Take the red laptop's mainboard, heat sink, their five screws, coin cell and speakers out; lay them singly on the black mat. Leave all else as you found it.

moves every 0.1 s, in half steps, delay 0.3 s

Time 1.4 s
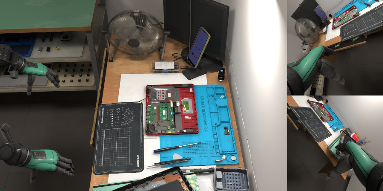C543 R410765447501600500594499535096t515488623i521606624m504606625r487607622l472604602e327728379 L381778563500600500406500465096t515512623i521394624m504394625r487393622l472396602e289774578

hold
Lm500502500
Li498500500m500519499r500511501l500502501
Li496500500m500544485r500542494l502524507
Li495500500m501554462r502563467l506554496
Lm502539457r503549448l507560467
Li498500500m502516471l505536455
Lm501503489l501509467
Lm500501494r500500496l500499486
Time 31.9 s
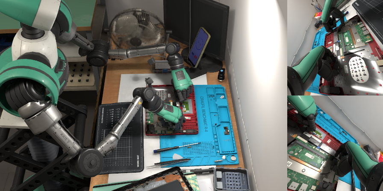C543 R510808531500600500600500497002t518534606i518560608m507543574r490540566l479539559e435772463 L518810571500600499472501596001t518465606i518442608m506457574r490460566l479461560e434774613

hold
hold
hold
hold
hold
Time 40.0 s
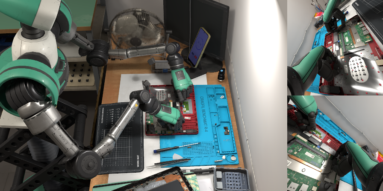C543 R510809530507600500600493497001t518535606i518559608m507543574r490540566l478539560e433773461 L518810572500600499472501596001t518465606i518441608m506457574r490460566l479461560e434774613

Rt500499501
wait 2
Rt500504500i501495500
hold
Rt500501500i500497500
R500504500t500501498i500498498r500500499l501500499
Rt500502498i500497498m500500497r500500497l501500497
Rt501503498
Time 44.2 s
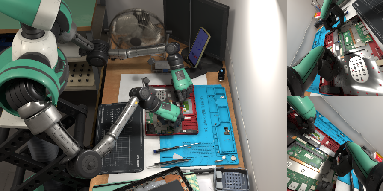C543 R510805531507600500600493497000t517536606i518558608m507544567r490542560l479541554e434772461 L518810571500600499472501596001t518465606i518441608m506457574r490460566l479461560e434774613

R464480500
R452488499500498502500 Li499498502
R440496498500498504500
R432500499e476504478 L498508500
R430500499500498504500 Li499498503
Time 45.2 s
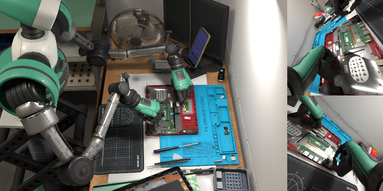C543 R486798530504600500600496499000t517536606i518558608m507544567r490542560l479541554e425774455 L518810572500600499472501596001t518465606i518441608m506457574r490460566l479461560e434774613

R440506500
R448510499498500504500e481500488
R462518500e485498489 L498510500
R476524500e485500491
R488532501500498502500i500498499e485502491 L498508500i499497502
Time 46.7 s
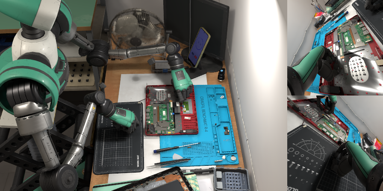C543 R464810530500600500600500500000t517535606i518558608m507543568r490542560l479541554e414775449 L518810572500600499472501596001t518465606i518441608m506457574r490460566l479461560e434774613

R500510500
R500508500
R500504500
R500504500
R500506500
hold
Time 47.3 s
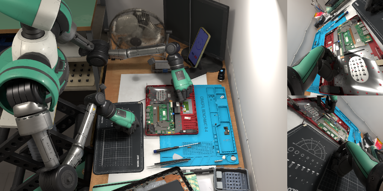C543 R465812530500600500600500500000t517535606i518558608m507543568r490542560l479541554e413775449 L518810572500600499472501596001t518465606i518441608m506457574r490460566l479461560e434774613

R500500500
hold
hold
hold
hold
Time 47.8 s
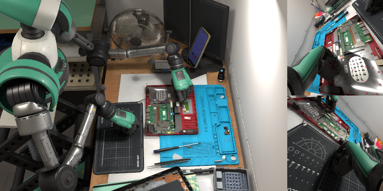C543 R464812530500600500600500500000t517535606i518558608m507543568r490542560l479541554e413775449 L518810572500600499472501596001t518465606i518441608m506457574r490460566l479461560e434774613

hold
R502500500t501502499
Rt500501500i500499500
Rt500499500i500501500
Ri500502500
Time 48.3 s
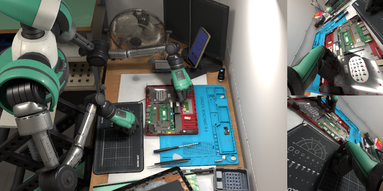C543 R464812530500600500600500500000t517535606i518558608m507543568r490542560l479541554e413775449 L518810572500600499472501596001t518465606i518441608m506457574r490460566l479461560e434774613

Rt500498500i500503500
Rt500498500m500500503r500500502l500500502
Ri499502500m500500504r500498503
Rm499500505r500498503
Rr500499503l500500502
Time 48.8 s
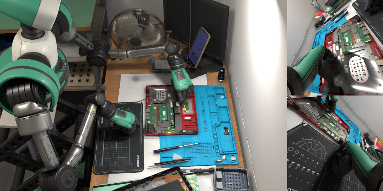C543 R465812530500600500600500500003t517534606i518560608m507543569r490541561l479541555e413775449 L518810572500600499472501596001t518465606i518441608m506457574r490460566l479461560e434774613

hold
hold
R500496500r500500501l500499501 L498506500
R500492500 L498500500t500503500i499494502
R500484500 L498490500t499508500i498488501
R500474500l501499501 L500478498i498487501
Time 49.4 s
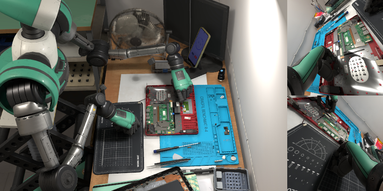C543 R465812530500600500600500500004t517533606i518562608m506543573r490540565l478540558e413775449 L518810572500600499472501596001t518465606i518441608m506457574r490460566l479461560e434774613

R500462498 L500462496t500505500
R500452496 L499450492i500501499
R503444486502496498500 L498450476i501505498
R505442469501492494500 L496456456500502500500
R506456461501488494500 L493466430e517490488
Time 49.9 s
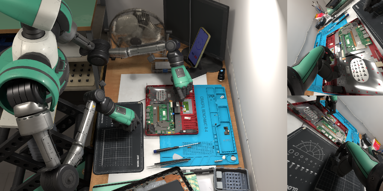C543 R465805530500600500600500500005t517533606i518562608m506543573r490540566l479539559e415775450 L518803571500600500472500596015t517473606i516428609m506457574r490460566l479461560e435773614

R503478474502492496500 L492476420e517490486
L494488444
hold
L500498500
hold
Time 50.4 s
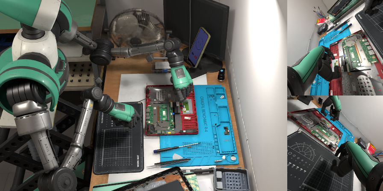C543 R466796524503600502600496507005t517533606i518562608m506543573r490540566l479539559e414770443 L516795557500600500473500596014t517473606i517433607m506457574r490460566l479461560e438771611

R502498498
R511496491500496498500
R524494483502492496500
R541488468503486492500e499454450
R554482452505480487500e493432430 L500500498
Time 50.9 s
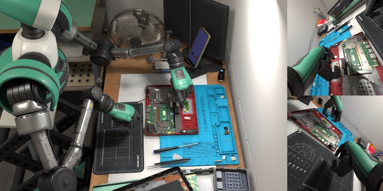C543 R467796524504600502600496507005t517533606i518562608m506543573r490540566l479539559e414770442 L516795556500600500473500596014t517473606i517433607m506457574r490460566l479461560e439771610

R560476440505476485500e484410419 L499498488
R558472432507474485500 L498494476500502500500e508492501
R547466423507474485500 L496488458e517484506
R532462416507474485500 L494486444e523480506
R521456413507476485500 L493484430e523480494
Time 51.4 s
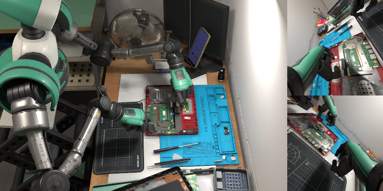C543 R480791512513599507596486524005t517533606i518562608m506543573r490540566l479539559e412752426 L516795554500600500473500596013t517473606i517433607m506457574r490460566l479461560e439770610

R517454412507476487500 L490482423e527476489
R513454412505476487500 L490482421498502500500e531472487
R511452412505476487500 L492480422e530472479
R502452415507478487500 L492480422
R488450417507478489500 L492480420500502500500
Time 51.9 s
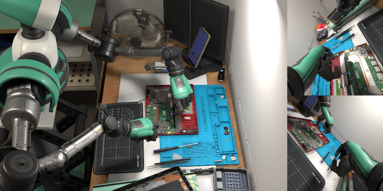C543 R487780490522596515586473543005t517533606i518562608m506543573r490540566l479539559e401709414 L514791537500600500474500597013t517473606i517433607m506457574r490460566l479461560e446764609

R472448420505480489500 L492480418
R460448426503480490500 L490480421
R455450432505482491500 L491482427
R458456440503484494500 L493484434498502498500e514478460
R467466455504488496500 L495488450e514478477
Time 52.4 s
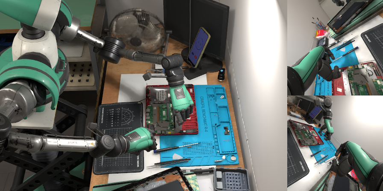C543 R484768471528593523575464555005t517533606i518562608m506543573r490540566l479539559e392686420 L512787518499600501476499597013t517473606i517433607m506457574r490460566l479461560e451760599

R479480470502492496500 L497492468e511482489
R491490487 L498496484e506490495
R498496496500498500500
hold
hold
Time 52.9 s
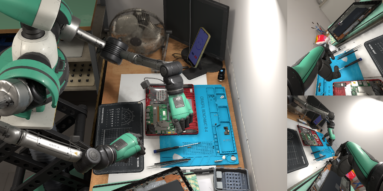C543 R476758459532591528567458562005t517533606i518562608m506543573r490540566l479539559e381674427 L511783505500600500476500597013t517473606i517433607m506457574r490460566l479461560e454755591

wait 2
Rt504501501i500502501m500500502
Rt524513502i498519509m500500514r500499504l500500502
R500500500t541530495i501553507m498528545r498509534l500500514
Rt541545482i506565495m497581544r494550553l492521540
Rt520551470i507556479m499600513r493595530l483564536
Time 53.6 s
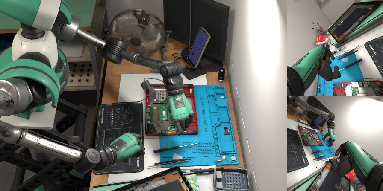C543 R475758459531591528567458562005t521533607i518564609m506543575r490540566l479539559e381674427 L511783505500600500476500597013t517473606i517433607m506457574r490460566l479461560e454755591

Rt497543471i508529481m501573485r495592494l479577510
Rl488554488
Rt495510491i503500500m500506494r500515487l497518489
Rt498502499i500483511m500491505r500500499l500503497
Rt503497503i498459515m500468512r501480512l502492505
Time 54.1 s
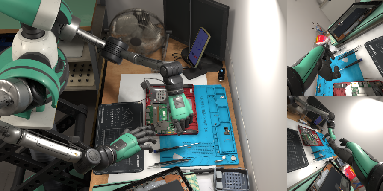C543 R476758459531591528566458562033t566593581i524640600m504641614r483628612l462598603e381674427 L511784505500600500476500597013t517473606i517433607m506457574r490460566l479461560e454755591

Rt501496505i497451505m500449507r503457513l506474508
Rt503496504i498461495m500453496r503446503l508461502
Rt504496502i499481494m500474493r502460493l506467496
Ri500492496r501481493l503481492
Rt502498501m500496498
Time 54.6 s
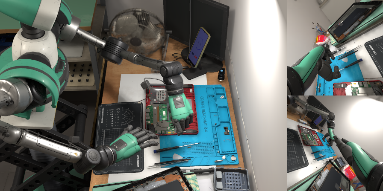C543 R476758459531591528567458562000t561600577i524594610m504602619r485607614l464596599e381674427 L511784505500600500476500597013t517473606i517433607m506457574r490460566l479461560e454755591

Rl501497498
Rt500499501 L500504500
L500512498
L498526498500502500500
L498540498500504500500e501502508
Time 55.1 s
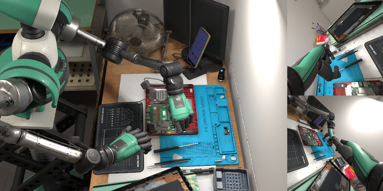C543 R476758459531591528567458562000t564596579i523581605m504584612r487578606l469569591e381674427 L511784505500600500476500597013t517473606i517433607m506457574r490460566l479461560e454755591

L498554496500506500500e501502508
L498560496
L496564496500504500500
L496560498500506500500
L498548496e498502498
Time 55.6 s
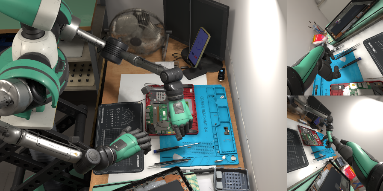C543 R475758459531591528567458562000t564596580i523581605m504584611r487578606l469569591e381674427 L511793504500600500479500598013t517473606i517433607m506457574r490460566l479461560e453756591

L498534498e502496504
L500518500e502494504
Le500498502
L500502500500502500500
hold
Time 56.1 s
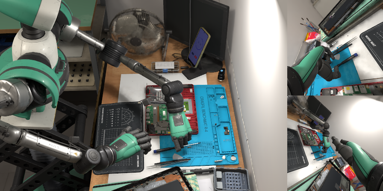C543 R476758459531591528566458562000t564596580i523581605m504584611r487578606l469569591e381674427 L510805504500600500482500598013t517473606i517433607m506457574r490460566l479461560e453757590

L500498500
hold
hold
L500502502
L500506504
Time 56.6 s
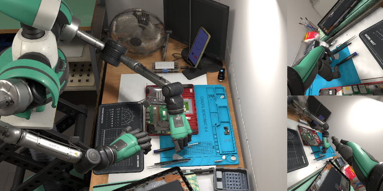C543 R476758459531591528567458562000t564596580i523581605m504584611r487578606l469569591e381674427 L510806504500600500483500599013t517473606i517433607m506457574r490460566l479461560e453757590

L503508506
L503510506
L502510504
L500512504
L500510502
L500508502
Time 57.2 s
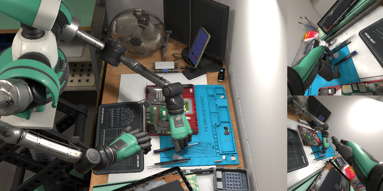C543 R476758459531591528567458562000t564596580i523581605m504584611r487578606l469569591e381674427 L511808505500600500483500599013t517473606i517433607m506457574r490460566l479461560e452757590

L498504500
L498504500
L500504500
L500504500
L500504500
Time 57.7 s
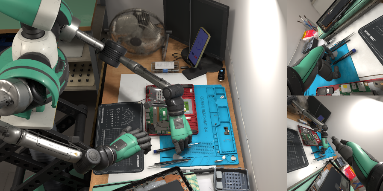C543 R476758459531591528567458562000t564596580i523581605m504584611r487578606l469569591e381674427 L511810505500600500483500599013t517473606i517433607m506457574r490460566l479461560e452758590

L500504500
L500504500
L500504500
L500506500t500501500
L500498500t500498500i500503500m500500499r500500499l500500499
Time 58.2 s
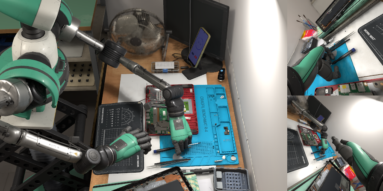C543 R476758459531591528567458562000t564596580i523581605m504584611r487578606l469569591e381674427 L511811505500600500483500599013t517473606i517433607m506457574r490460566l479461560e452758590

Lt500495499i501505499m500500497r500500497l500500497
Lt500492497i501508497
Lt501492498m500500497r500500497l501500497
Li500503499m500500497r500500497
Lt500498500m500500497r500500497l500500498
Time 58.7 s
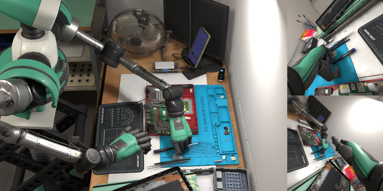C543 R476758459531591528567458562000t564596580i523581605m504584611r487578606l469569591e381674427 L511811505500600500483500599008t518470605i518437606m506457572r490460564l479461558e452758590

Lt499504502i499499503m500500505r500500504l500500504
L500502500i499497503
Lt500500501i500501501m500500503r500499503l500500503
L498502500t501495499i501504499m500500497r500499498l500500498
Lt501494498i501505498r500500497
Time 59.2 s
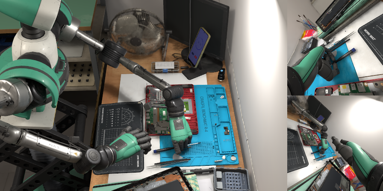C543 R475758459531591528566458562000t564596580i523581605m504584611r487578606l469569591e381674427 L511811505500600500483500599002t518466605i518440607m506457572r491461564l479461558e452758590

Lt501495498i501504498m500500497r500500497l501500497
Li500504499m500500497r500500497l501499498
L500502502m500500497l501499498
Lt500498500i500502500m500500497r499500497l500500498
Lt500498499m500500497l500500498
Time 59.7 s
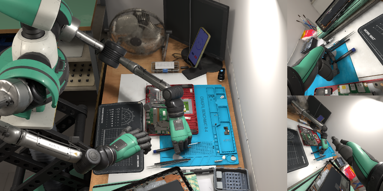C543 R475758459531591528567458562000t564596580i523581605m504584611r487578606l469569591e381674427 L511812505500600500483500599000t518463605i519442606m507457570r491460562l479461556e452758590

Lt500497499i501503499m500500497r500499497l500500498
Lt500496498i501504499l500499498
Lm500499498r500499498
Lt500495498r499499499l500499499
Li500505498m500499499r499499499l500499499
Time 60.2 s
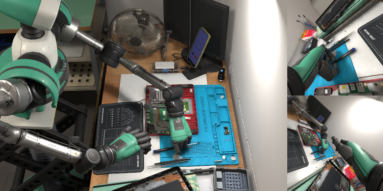C543 R475758459531591528566458562000t564596580i523581605m504584611r487578606l469569591e381674427 L511811505500600500483500599000t518464605i519442606m507457565r490459558l479460553e452758590

Lm500499499r500499499
Lr500498499
hold
hold
R502500500
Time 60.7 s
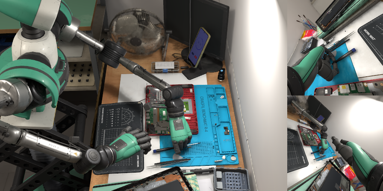C543 R475758459531591528566458562000t564596580i523581605m504584611r487578606l469569591e381674427 L511811505500600500483500599000t518463605i519443606m507455563r490458556l478458551e452758590

R512500501498502496500
R530498503495502492500e513510491
R551498505493504487500e525514485
R571498505488508483500e534524479
R587498505486512479500e540536474
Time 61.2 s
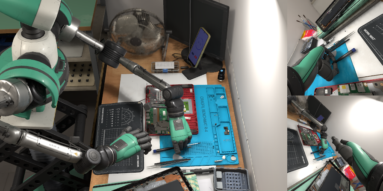C543 R477758459533590527566457562000t564596580i523581605m504584611r487578606l469569591e382675426 L511811505500600500483500599000t518463605i519443606m507455563r490457556l478458551e452758590

R595498507484514480500e545544471
R597502508482516484500e549560469
R595504507481520490500e547572467
R585510506482520498500e547586469
R565516506485518508500e537594472
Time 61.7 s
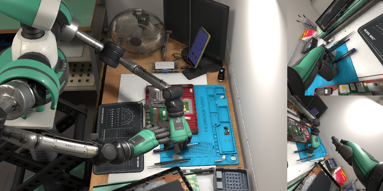C543 R498758460547587514565455561000t564596580i523581605m504584611r487578606l469569591e394684420 L511811505500600500483500599000t518463605i519443606m507455563r490457556l478458551e452758590

R543524506490510517500e530606477
R521526508495502527500e522614482
R493526513503492534500e513610493
R469522515510480535500e504602500
R451510517517468530500e490598505
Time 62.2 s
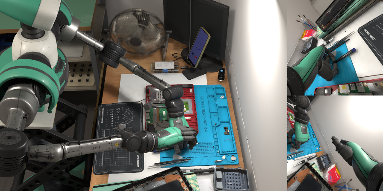C543 R515762461543590497575467557000t564596580i523581605m504584611r487578606l469569591e403708414 L511811505500600500483500599000t518463605i519443606m507455563r490457556l478458551e452758590

R437502512524460524500e481600512
R428488503532456515500e472594517
R423478498535454507500e468580519
R425472489536456496500e466568521
R430468481535460488500e466556521
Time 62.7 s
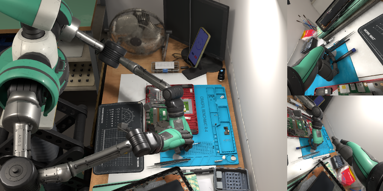C543 R503766466517597516566477571000t564596580i523581605m504584611r487578606l469569591e400734416 L511811505500600500483500599000t518463605i519443606m507455563r490457556l478458551e452758590

R437470476531468485500e468544519
R445474477525474485500e474532517
R458482482519482486500e479522512
R475488486511488491500
R487496493506494497500
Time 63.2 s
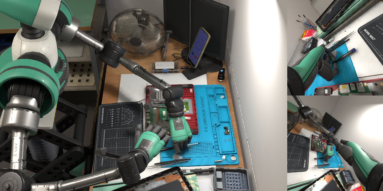C543 R485758463514587548537450579000t564596580i523581605m504584611r487578606l469569591e391748421 L511811505500600500483500599000t518463605i519443606m507455563r490457556l478458551e452758590

hold
hold
hold
L500500500
R500500504 L500496500
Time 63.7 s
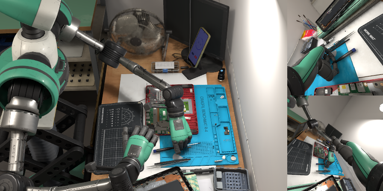C543 R481756461515582556528442577000t564596580i523581605m504584611r487578606l469569591e390750423 L511811505500600500483500599000t518463605i519443606m507455563r490457556l478458551e452758590

R500498516500496500500 L500488500
R499498534502492500500 L500476502t500497499i500503499
R498496560506484497500 L500464502t500499500i500501500m500500501r500501501l500500501
R498494585508478497500e528496497 L500454502498500500500m500501502r500501502l500501502
R498492603510474497500e538494496 L497444508494500499500m500501503r500501502
R497492611512472497500e548498499 L492438517488500497500t501498499i501502499r500501502
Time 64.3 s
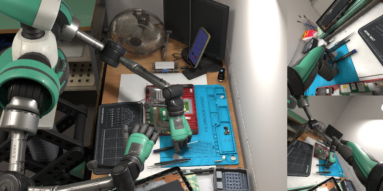C543 R481756466513581557525442577000t564596580i523581605m504584611r487578606l469569591e392750422 L511808505500600500483500599000t517463606i518443607m507455563r490457556l478458551e452758591

R497494613512470495500e557510508 L485434530478500496500m500500502
R497494613512470495500e564522518 L482432542469500495500t500497499i500503499
R497492613512472495500 L479432548465500495500m500499500r500499500l501500500
R497494611510474497500 L477434551463500496500t500497499i500503499m500499498r500499499l501500499
R496498599510478497500 L477436549463500496500t500501501i500500501m500501508r500501507l501502507
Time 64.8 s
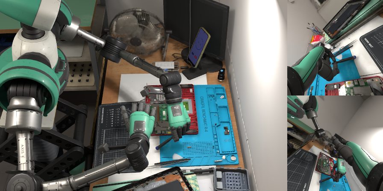C543 R479754492500576565505435576000t564596580i523581605m504584611r487578606l469569591e405751423 L509793509502599489483512598000t518463606i519444607m507456566r490459559l478459553e450760603

R496502561 L485458534476500496500t500498501i500503501
Li500503501r500501506l500501505
R500500500 L498498498t499496501
Lt500499499i500501499
Lt500498499i500503499m500499498r500500498l500499498
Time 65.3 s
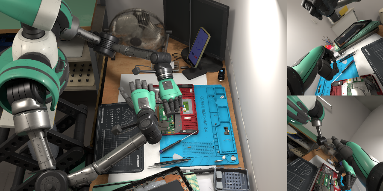C543 R478754514489572569491430571000t564596580i523581605m504584611r487578606l469569591e416758431 L504780519507593464484537591000t518461606i519446607m507457572r490459564l479461558e443765616

Li501503498m500500497r500500497
Lm500500497r500500497l501500497
Lm500500497r500500497l500500498
Lr500499498l500500498
Lm500500498l500499499
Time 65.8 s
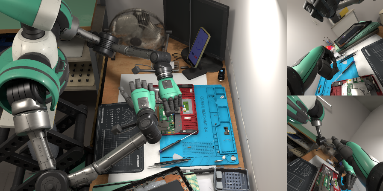C543 R478754514490571569491430571000t564596580i523581605m504584611r487578606l469569591e416758431 L504779518506593463484538591000t517459606i519448608m507457571r490460564l479460558e443766616

R497498494
R497498486 Li500502499r500500499
R495496470 L502504498502496500500t500500499i499500499m500500501r499500500
R493496454 L505512493508492501500t500507501i499493500m500500503r500500502l500500502
R490494441 L511524485517486506500t500512500i498487500m500501504
